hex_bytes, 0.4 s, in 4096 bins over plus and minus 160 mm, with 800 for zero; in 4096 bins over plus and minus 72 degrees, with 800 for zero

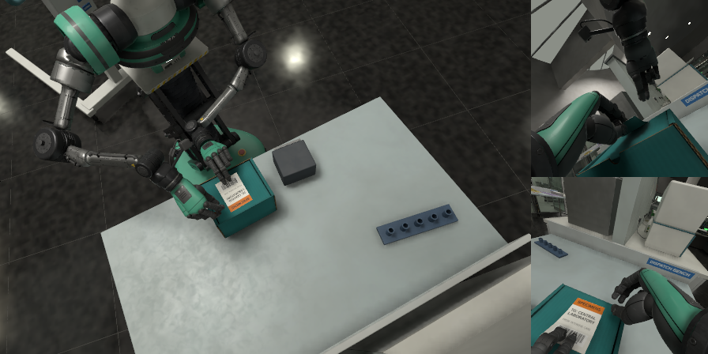R -223 905 358, 44 89 8, 48 -16 -86, 7, tips 15 36 124, 24 57 125, 6 57 125, -10 40 66, -21 39 60. L -211 938 458, 52 43 -74, -24 90 36, 0, tips 15 -41 124, 23 -52 126, 6 -53 125, -10 -43 57, -22 -41 52. Base. Camera 1099, -8 89 44, 100 9 0

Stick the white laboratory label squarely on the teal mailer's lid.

9C4757A71800800800ED68008008008008008008008008008008008008008008007F97FF801800807803FFF800800800800800800800800800800800800800800800800800800
